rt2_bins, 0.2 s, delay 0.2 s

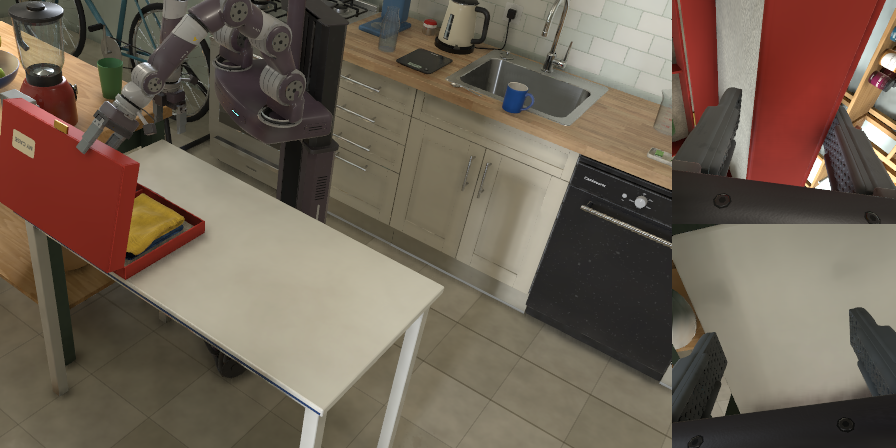R 298 -113 937, 0 0 -100, -43 90 0, 92. L 617 299 1118, 67 13 -73, 67 32 67, 61. Base. Camera 905 1857 2048, -45 -68 -58, -87 47 12

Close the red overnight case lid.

0 128 128 128 128 128 128 5 115 122 125 127 125 127 90 128 128 128
